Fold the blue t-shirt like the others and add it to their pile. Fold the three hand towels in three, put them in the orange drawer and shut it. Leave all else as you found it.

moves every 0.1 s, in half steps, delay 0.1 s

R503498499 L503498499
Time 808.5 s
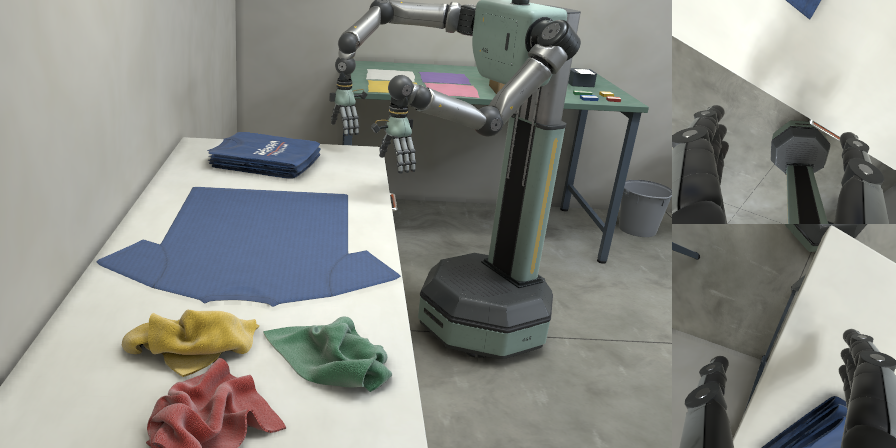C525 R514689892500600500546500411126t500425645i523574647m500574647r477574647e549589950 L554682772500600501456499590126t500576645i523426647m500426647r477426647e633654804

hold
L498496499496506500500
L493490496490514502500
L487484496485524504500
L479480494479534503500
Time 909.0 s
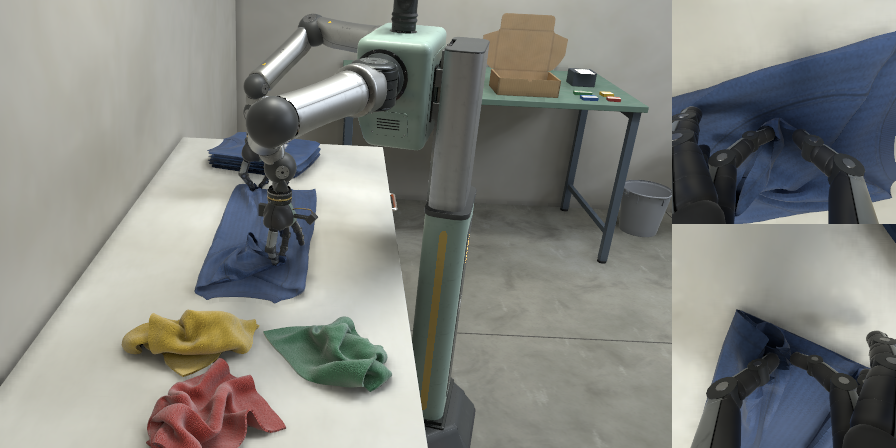C525 R445701758500600500588500547028t500478645i523597633m500523646r477597634e486588804 L472700634500600500464500407031t500525645i523405635m500476647r477403634e473595568

Rt500492500m500506500r500504496 Li500493495m500496500r500494495
Rt500498500r500503497 Lt500502500i500495496
Rm500499500r500504496 Li500498498
Rr500504496
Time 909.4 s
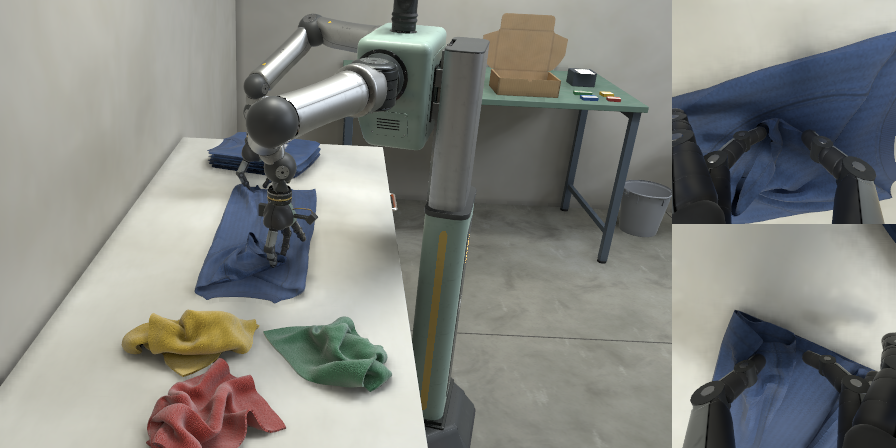C525 R445701758500600500588500547042t500470645i523602629m500529646r477599632e486588804 L472700634500600500464500407040t500530645i523398630m500472647r477397629e473595568

Li500499499
Li500497497
hold
Li500497497
Rr500504496
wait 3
R502494501r500504496 L502492501
R502486501 L502484501
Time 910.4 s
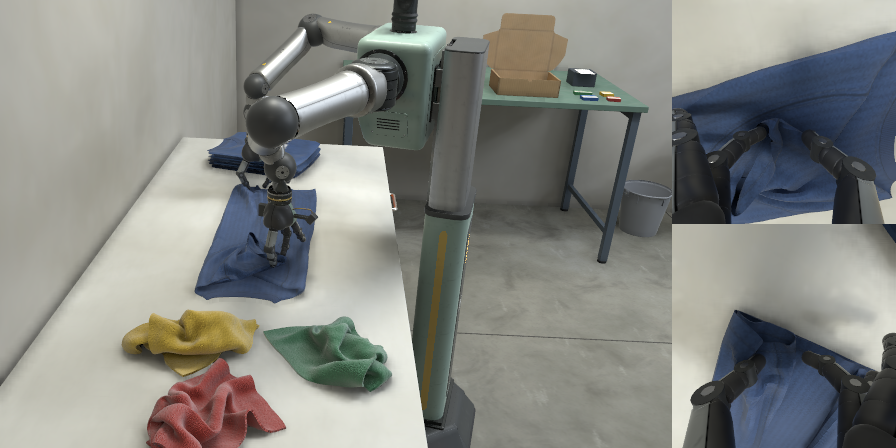C525 R445701758500600500588500547041t500470645i523602629m500528646r477598633e486588804 L472700634500600500464500407040t500530645i523399631m500472647r477397629e473595568

R502474501 L502472501
R505464503 L503470503
R505466503r500504496 L503482503
R502482501 L501494502
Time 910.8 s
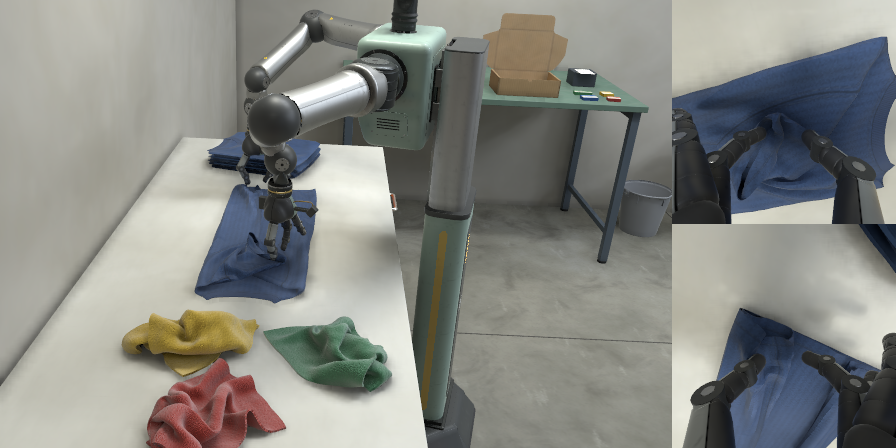C525 R446695758499600501588500547041t500470645i523602629m500528646r477598633e487585805 L472695635500600500464500407040t500530645i523399631m500472647r477397629e474594568

hold
hold
hold
R505494505498504501500t500501500m500499500r500505495 L499492504t500498500i500498498m500502500
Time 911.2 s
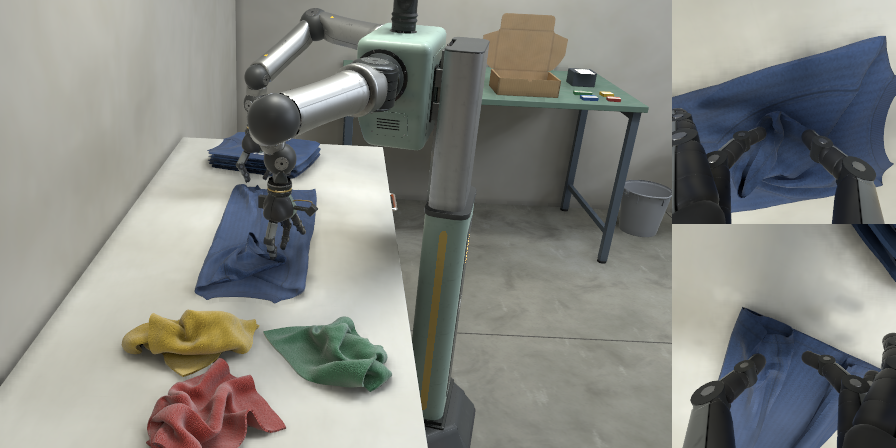C525 R446694758500600500588500547041t500470645i523602629m500528646r477597634e488584805 L472695635500600500464500407040t500530645i523399631m500472647r477397629e474594568

R510488507498510501500m500497500 L494486508t500497499i500499499m500505499r500501501
R513480511500518500500t500508498i500499501m500488497r500503497 L485482515500498500500t500499500i500498498m500501500r500500499
R518474512500524500500t500502500i500501500m500499500r500505495 L481478520500496500500t500496499i500498498m500505499r500501500
R520470513500530500500t500506499i500500501m500493498r500504496 L476474526500496500500t500500501i500496496m500499500r500499499
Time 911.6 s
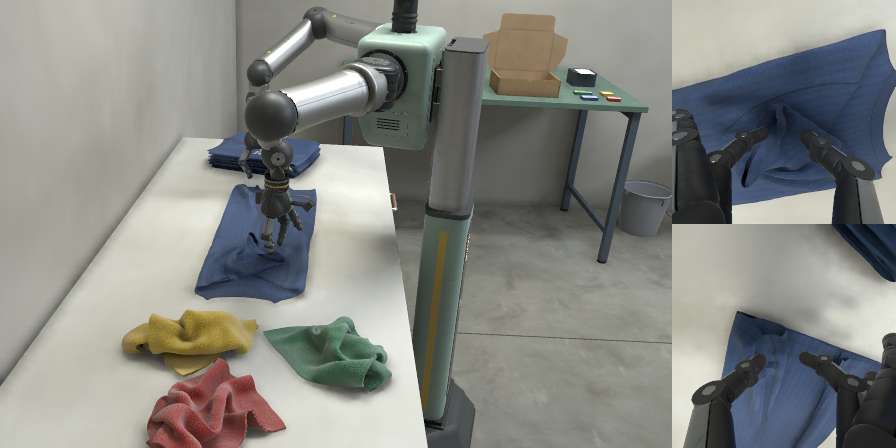C525 R448691760500600500592500538032t500473644i523602629m500522645r477597634e490583807 L470692637500600500464500407035t500528645i523400632m500475646r477398630e472593569

R523470514500532500500t500499501m500505502r500504497 L473472530500494500500
R525474514500534500500i500499501 L474474539500492500500t500501500i500496496
R524480512499534498500 L475476544500490500500i500497498
R522488512499534498500r500504496 L476480548500486500500
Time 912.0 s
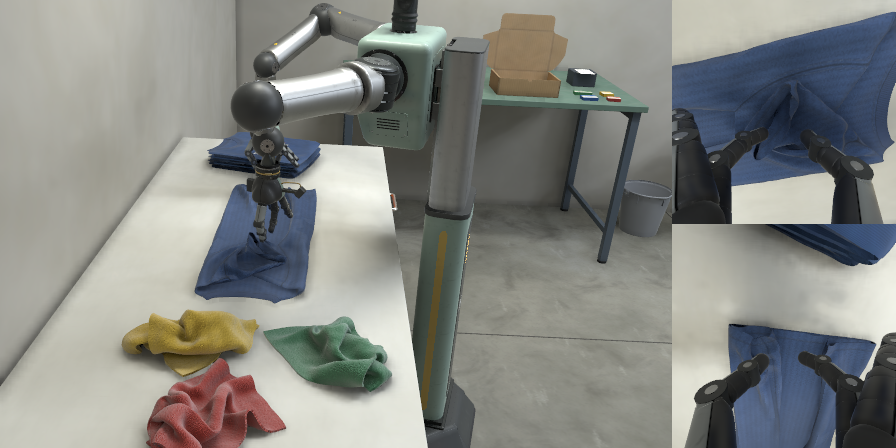C525 R452686763499600500599501515034t500474645i523602629m500525647r477599633e494581812 L464687644500600500469500405035t500528645i523400632m500474646r477397628e465590575

R522494512500534500500e515498515 L477482550500484500500i500497497
R526496509500534500500r500504497e514496513 L476484555500484500500i500499499
R525496507500534500500t500499500 L479484556500484500500e456480556
R525498507500534500500 L479484556501484502500e459466562
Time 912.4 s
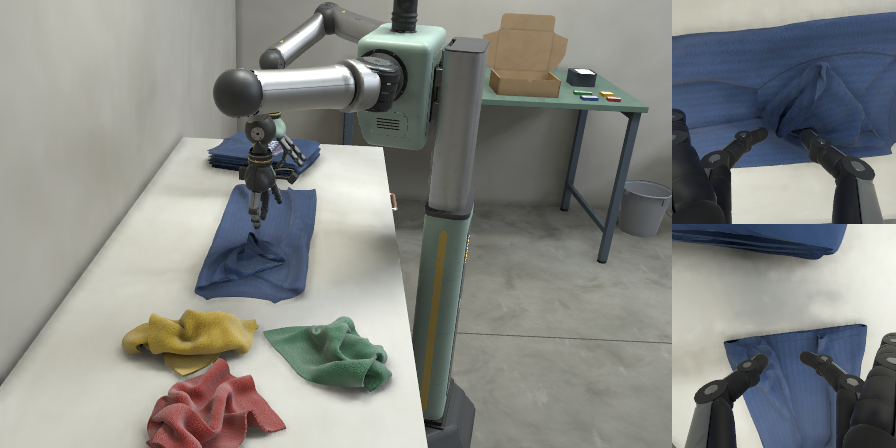C525 R457684765500600500599500489035t500473645i523602629m500526647r477600631e498580816 L458683655501600500481500402036t500528645i523397629m500474646r477397629e455586586

R525496507500534500500 L477486557501484502500e464466562
R529498506500534500500 L479488556500484500500e468480557
R526496505500534500500 L479486556502486499500e474488555
R526496503500532500500 L479488556502486499500
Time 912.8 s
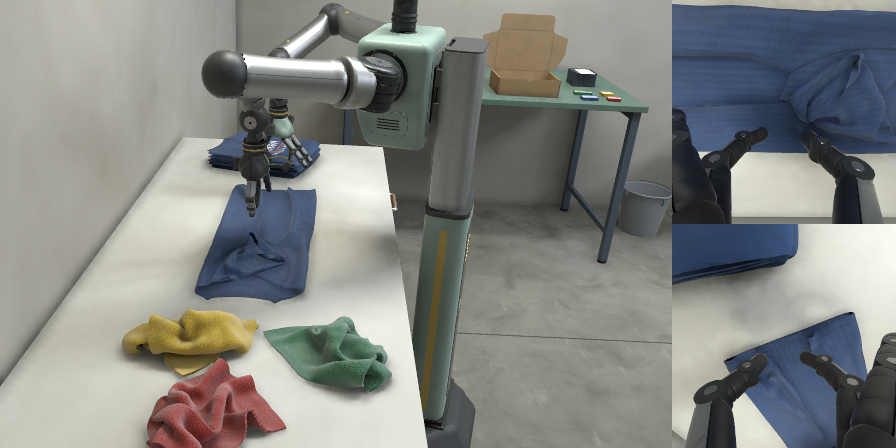C525 R462684766500600500593500464036t500472645i523602629m500526647r477603629e502581819 L453681668500600500493500400036t500528645i523398629m500474646r477397629e447580599

R527498501500532500500 L477490559500484500500
R528498502499534498500 L479492558500484500500
R528498502499534498500 L477494559501484502500
R525498501500534500500 L479494558501484502500e485482565
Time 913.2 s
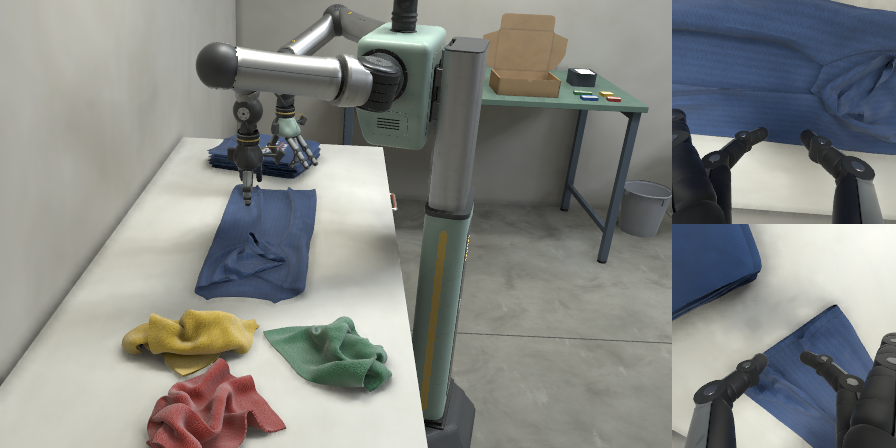C525 R467684767500600499581499441036t500472645i523602629m500526647r477603629e505582822 L448679681501600500504500400036t500528645i523398629m500474646r477397629e442579612

R525498499500534500500 L479494558500484500500e488472566
R525498499502534499500 L479496556502486499500e491486557
R524498497502534499500 L480500555502486501500
R522498496500534500500 L481500557501486502500
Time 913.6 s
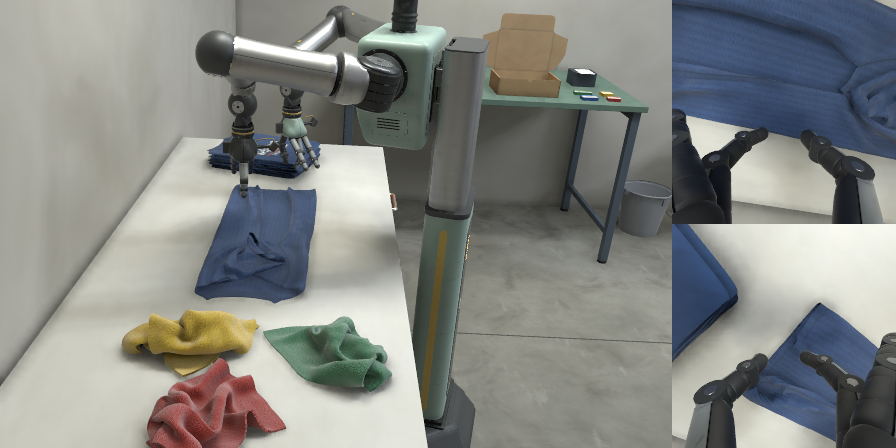C525 R473684767500600500563500422036t500472645i523602629m500526647r477603629e508583824 L444678693501600500516500401036t500528645i523398629m500474646r477397629e440575625

R520498496500534500500 L483500559500486500500
R520498496500534500500 L485502563500486500500
R519498495500534500500 L484502567501486502500
R517498495500534500500 L486502566501486502500
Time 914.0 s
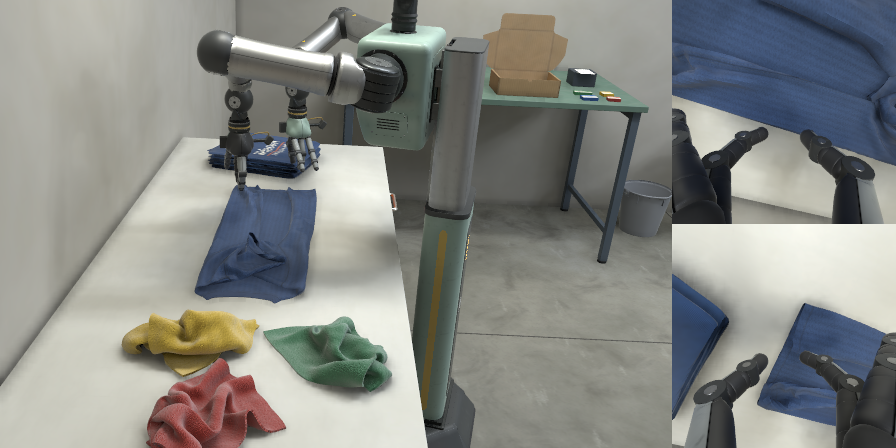C525 R476683766500600499541500409036t500472645i523602629m500526647r477603629e509584825 L440679707501600499526499404036t500528645i523398629m500474646r477397629e438577638

R515498494500534500500e498498499 L487504564502486499500e504508563
R512498492500534500500 L487506564502486499500
R512500490500532500500 L488506566501486502500
R514502490500532500500 L490506565501486502500
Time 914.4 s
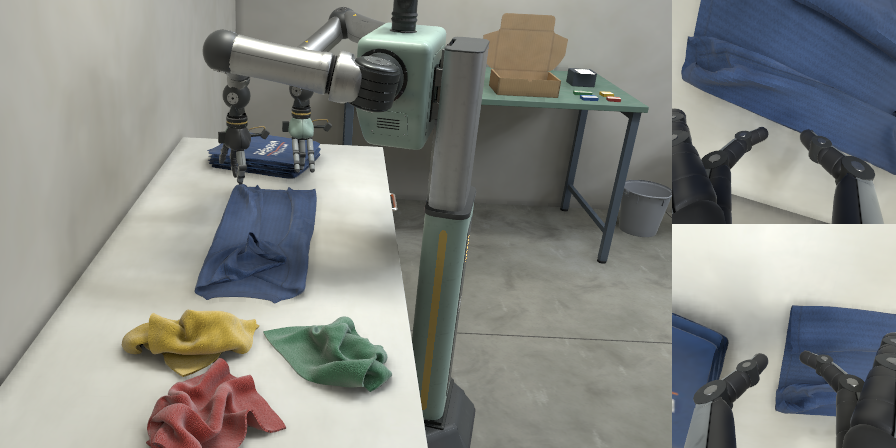C525 R479684765500600499516499401036t500472645i523602629m500526647r477603629e510584825 L437680722501600500537499407036t500528645i523398629m500474646r477397629e439579652

R514502490502534499500 L489506563501486502500
R515504487502534499500 L490508561502486501500
R514506484500534500500 L492510559502486501500
R512508484500534500500 L493512556500486500500
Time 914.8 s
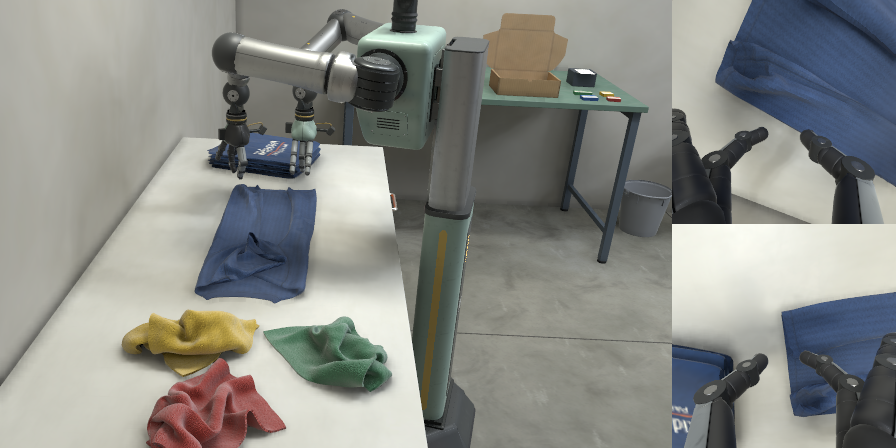C525 R483685763500600500487500401036t500472645i523602629m500526647r477603629e509587825 L434683738501600500548500412036t500528645i523398629m500474646r477397629e443584669

R511508487500534500500 L493512554500486500500
R513510488500534500500e492508494 L496512551501486502500
R513512488500534500500e493504496 L497514547501486502500
R511514487500534500500 L498514542502486501500
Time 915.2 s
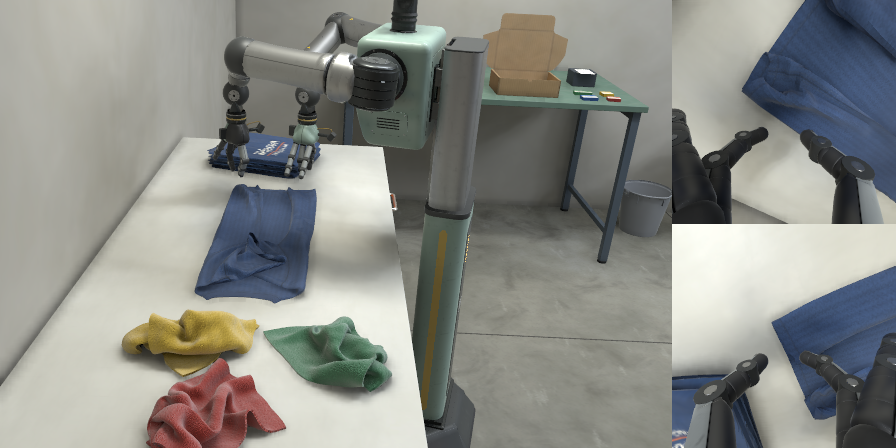C525 R484687761500600500466500406036t500472645i523602629m500526647r477603629e507588824 L433685748501600499556499417036t500528645i523398629m500474646r477397629e447587679

R507514490500534500500 L498518538502486501500
R506516492500534500500 L499524532501488502500
R505520495500532500500 L501530525501488502500
R505526496500530500500 L501534518500490500500
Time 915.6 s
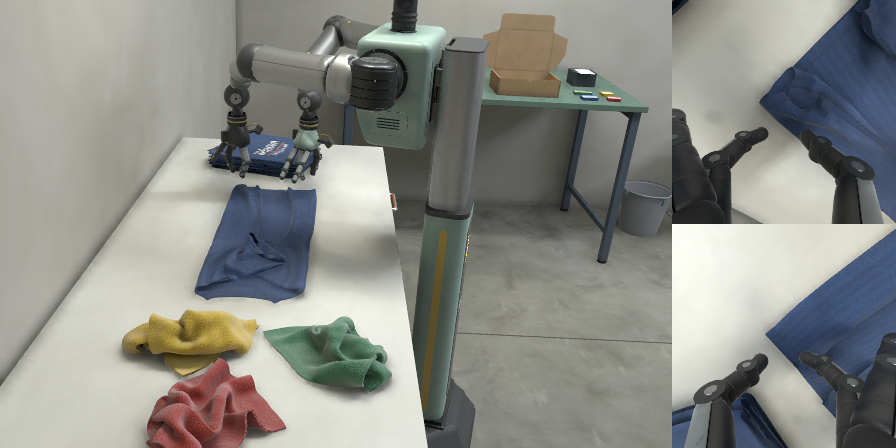C525 R486691759500600499443499418036t500472645i523602629m500526647r477603629e506591823 L432690757500600500564499423036t500528645i523398629m500474646r477397629e453592689

R503530497500526500500 L501534512502492499500
R501530498500520500500 L502528508502494501500
R501524498502514499500 L503518503501496502500
R501514498 L502508501
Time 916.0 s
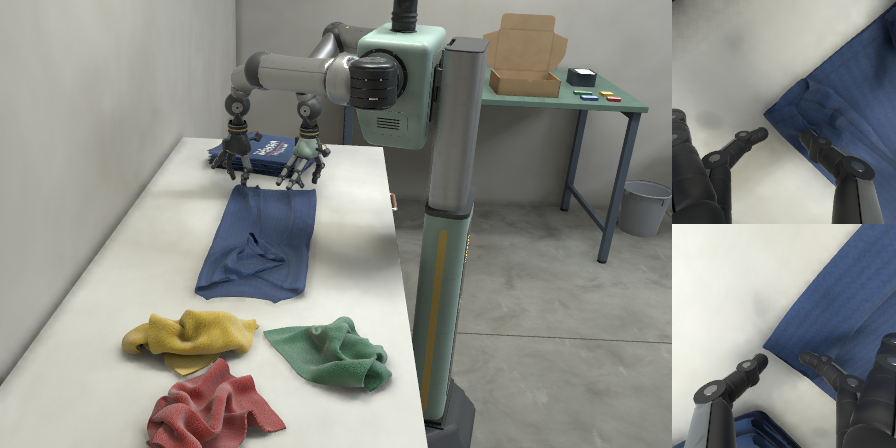C525 R486698759500600500428500430036t500472645i523602629m500526647r477603629e505596822 L432698760500600500568500427036t500528645i523398629m500474646r477397629e458599695

R503504497501502502500
hold
hold
hold
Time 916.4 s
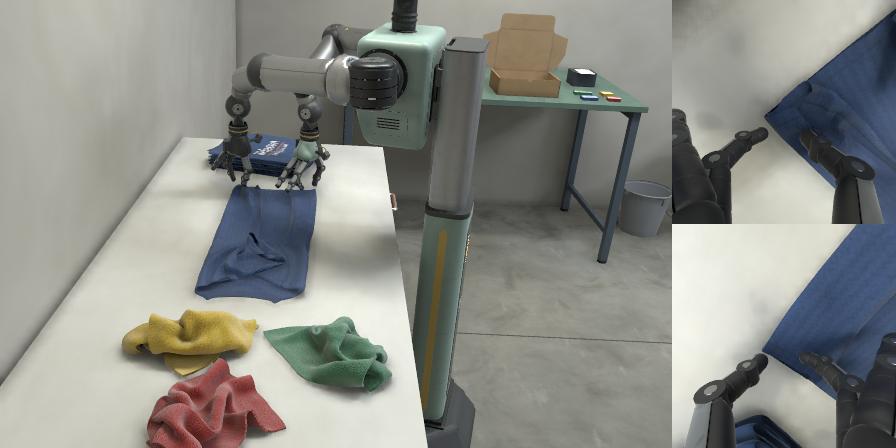C525 R486699759500600500427500431036t500472645i523602629m500526647r477603629e505597822 L433698760500600500568500427036t500528645i523398629m500474646r477397629e459599696

hold
R499498496 L500498494
R498496494 L502498491
hold
hold
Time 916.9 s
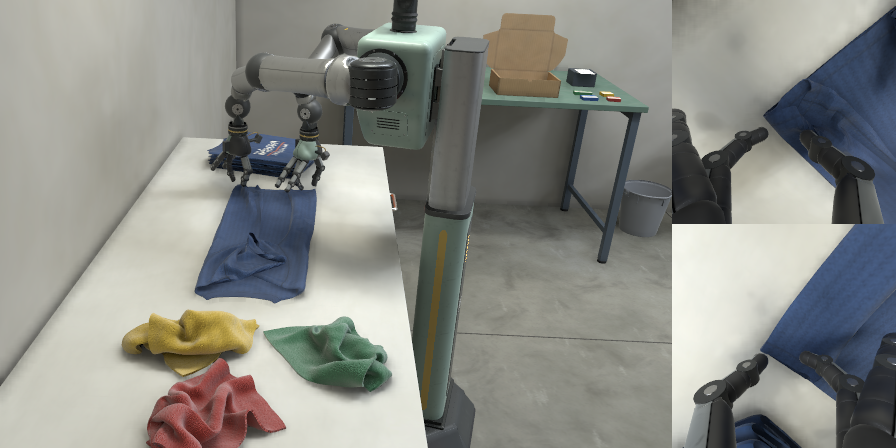C525 R486698758500600500428500431036t500472645i523602629m500526647r477603629e505597822 L432698760500600500568500427036t500528645i523398629m500474646r477397629e458599695

hold
R502502499 L504500499
R502506499 L506504500
R504510499 L511508501
R503512497 L511510501
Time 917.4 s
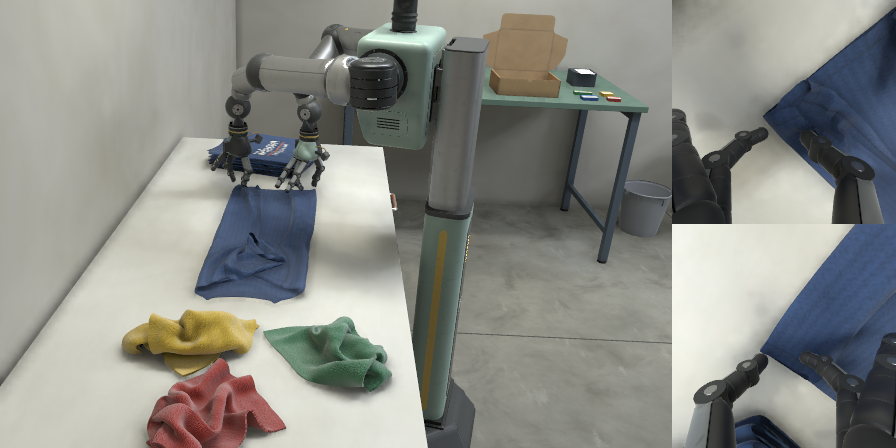C525 R486699759500600500428500431036t500472645i523602629m500526647r477603629e505598822 L433699760500600500568500427036t500528645i523398629m500474646r477397629e459600696

R501512498 L506512500
R501512498 L504512499
R501512498 L503514497
R502512499 L503514497
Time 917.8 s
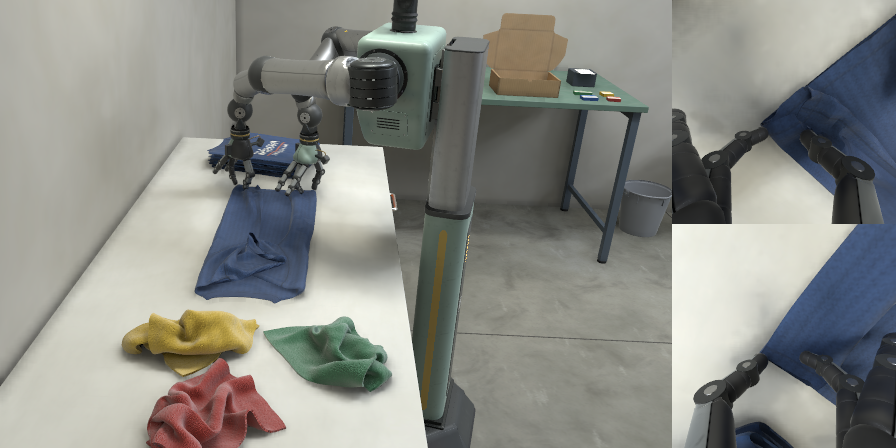C525 R486702759500600500428500431036t500472645i523602629m500526647r477603629e505599822 L434702761500600500568500427036t500528645i523398629m500474646r477397629e460602696

R502508499 L501510498
R502508499 L501508498
hold
hold
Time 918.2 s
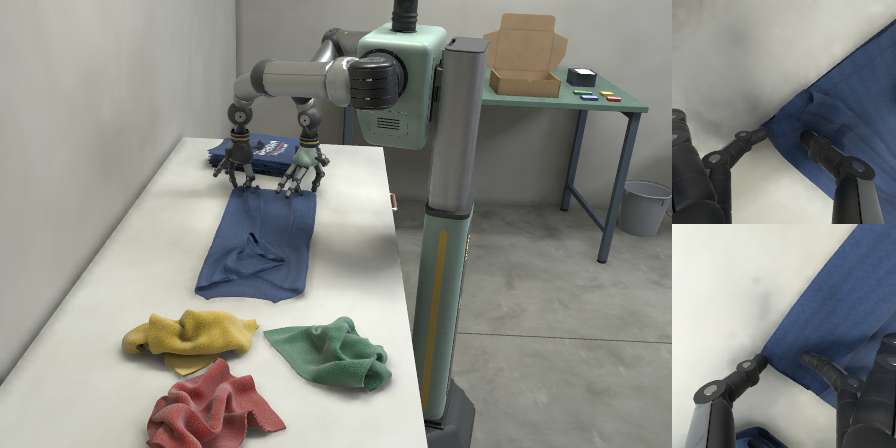C525 R486704758499600499428499431036t500472645i523602629m500525646r477603629e505601822 L434704761500600500568500427036t500528645i523398629m500474646r477397629e461604697

Lt500500501
Rt500501500m500500501 Lt500499501m500501501
R501506498t500505500m500496501 L503502495t500496500m500504500
L505502495e496496495
R501504498 L505504495t500495500m500505500e497496497
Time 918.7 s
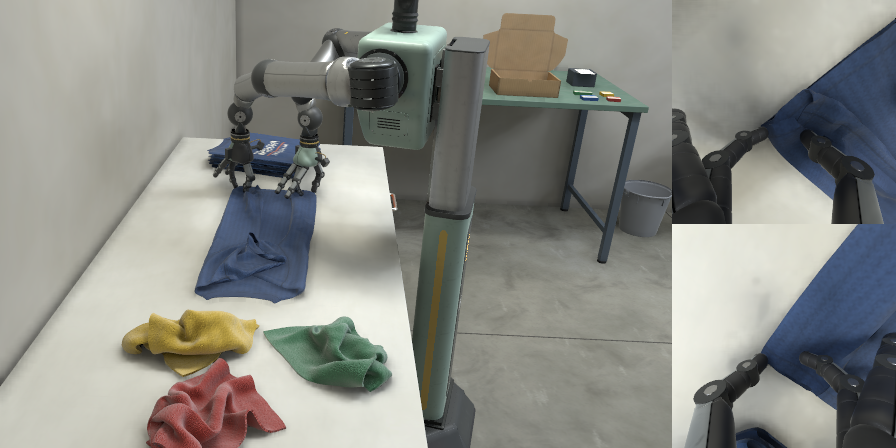C525 R486704758499600499428499431034t500473645i523602629m500525646r477603629e505601822 L434704761500600500568500427034t500527645i523398629m500475647r477397629e461604698

R501504498t500505500m500497501 L505502495m500505500
R499506496m500496500 L505502495t500496500
Rt500504500 L505502495t500496500m500505500
R501504498t500504500m500497501 L505502495t500496500m500505500
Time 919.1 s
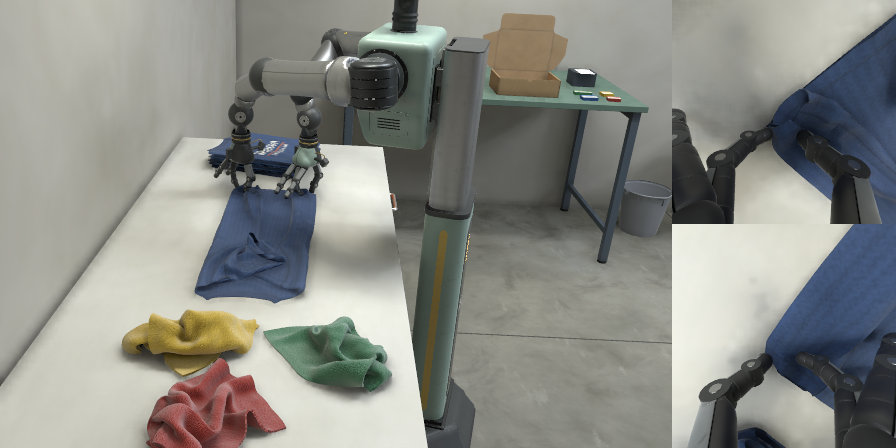C525 R485704758499600499428499431024t500479645i523602629m500520646r477603629e504601821 L435704760500600500568500427025t500523645i523398629m500481646r477397629e459602696

R501504496t500504500m500497501 L505504495t500496500m500505500
R499504496t500504500e490496493 L505502495t500496500m500505500
Rt500504500m500497501 L505502495m500505500
R501504496t500505500 L505502495t500497501m500505500
